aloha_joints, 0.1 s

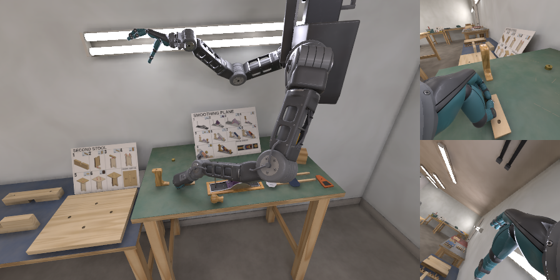R joints 67 -2 -43 78 1 -45 37, 720 127 648, 75 35 -57, 52 24 82, 96, tips 15 -12 123, 21 106 124, 4 106 125, -13 107 122. L joints 8 32 -35 80 7 -30 77, 544 241 8, 20 -42 -89, -91 -42 0, 0, tips 18 -35 106, 19 -54 108, 7 -43 69, -10 -41 61. Torso joints 597. Base. Camera 138 926 680, 29 -83 -47, -95 -30 -5
[0.137, 0.567, -0.612, 1.403, 0.125, -0.515, 1.337, 0.00, 0.018, -0.035, 0.106, 0.019, -0.054, 0.108, 0.007, -0.043, 0.069, -0.010, -0.041, 0.061, 1.163, -0.041, -0.751, 1.369, 0.017, -0.784, 0.651, 1.00, 0.015, -0.012, 0.123, 0.021, 0.106, 0.124, 0.004, 0.106, 0.125, -0.013, 0.107, 0.122, 0.597, 0.000, 0.000, 0.000]

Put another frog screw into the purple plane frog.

[0.134, 0.571, -0.610, 1.410, 0.126, -0.518, 1.337, 0.00, 0.018, -0.036, 0.105, 0.019, -0.053, 0.107, 0.007, -0.043, 0.069, -0.010, -0.041, 0.061, 1.163, -0.041, -0.751, 1.370, 0.017, -0.784, 0.651, 1.00, 0.015, -0.012, 0.123, 0.021, 0.106, 0.124, 0.004, 0.106, 0.125, -0.013, 0.107, 0.122, 0.597, 0.000, 0.000, 0.000]
